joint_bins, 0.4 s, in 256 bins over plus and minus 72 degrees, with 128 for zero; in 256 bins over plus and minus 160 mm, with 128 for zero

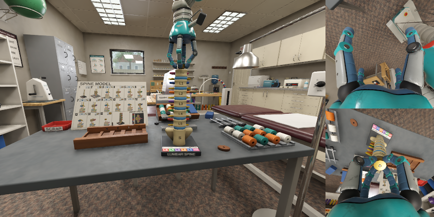R joints 127 62 -114 77 -53 87 166, 527 -297 313, 0 0 -100, 71 70 0, 21, tips 0 -17 123, 18 0 123, 0 17 123, -17 0 122. L joints 97 77 -57 119 -62 104 -20, 361 259 307, 0 0 -100, 0 -100 0, 126, tips 0 73 123, 73 0 123, 0 -73 123, -73 0 123. Torso joints 343. Base. Head -27 11. Camera 162 -42 248, 88 -44 -19, -45 -89 0

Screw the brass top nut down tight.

121 130 140 128 121 133 63 57 128 114 133 144 128 134 128 146 136 112 128 135 128 128 128 128 128 128 128 255 128 128 128 128 128 128 128 128 128 128 128 128 128 128 128 128 128 128
